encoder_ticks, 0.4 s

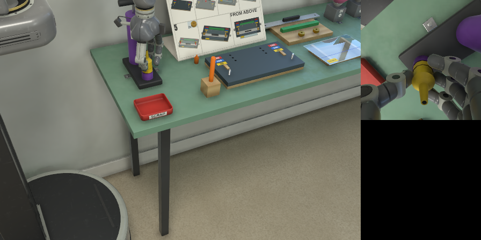R joints 2 44 8 127 -35 12 -15, 453 42 89, 0 0 -100, 67 74 0, 27, tips 0 -22 174, 30 19 175, 0 28 178, -30 19 175. Torso joints 909. Base. Camera 28 -953 792, 37 65 -67, 88 -47 3
2067,2548,2140,3498,1655,2186,1873,27,0,-22,174,30,19,175,0,28,178,-30,19,175,909,0,0,2048

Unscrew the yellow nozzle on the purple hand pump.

2150,2560,2230,3493,1424,2238,1495,12,0,-5,167,30,14,175,0,10,174,-30,14,175,909,0,0,2048
